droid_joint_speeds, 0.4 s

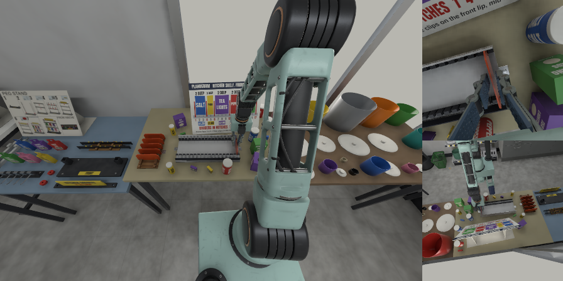R joints 7 32 2 115 -2 33 0, 469 -43 855, 1 0 -100, -6 -100 0, 16. Torso joints 346. Base. Camera -4 130 1476, 62 -4 -78, -7 -100 0

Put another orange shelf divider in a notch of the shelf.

[0.00, -0.08, 0.00, -0.01, 0.00, 0.09, 0.00, 0.88, 0.000, 0.000, 0.000, 0.000]
